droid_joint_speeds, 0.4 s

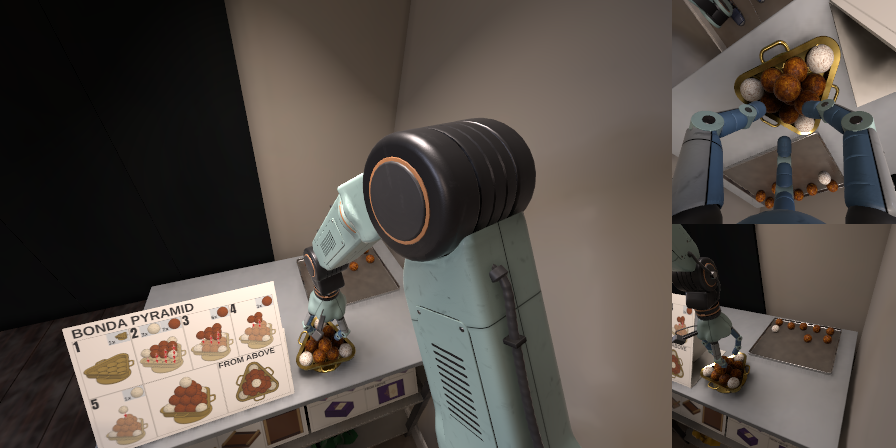R joints -2 19 120 -1 33 -19, 400 13 118, 0 0 -100, 93 36 0, 46, tips 0 -31 146, 27 15 146, -27 16 146. Torso joints 291. Base. Camera 49 170 739, 72 -37 -59, -46 -89 0

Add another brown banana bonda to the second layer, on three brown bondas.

[0.34, 0.33, -0.61, 0.07, 0.26, -0.65, 0.67, 0.000, 0.000, 0.000, 0.000, 0.000, 0.000, 0.000, 0.000, 0.000, 0.000, 0.000, 0.000, 0.000]
